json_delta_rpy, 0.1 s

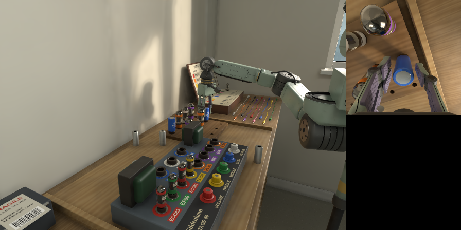R 703 -304 82, 0 0 -100, -38 -92 0, 48. Base. Camera 339 727 432, 45 -83 -32, -88 -47 -1

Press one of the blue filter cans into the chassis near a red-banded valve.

{"arm": {"position": {"x": 0.0, "y": -0.1, "z": -0.3}, "grip": 0.06}}
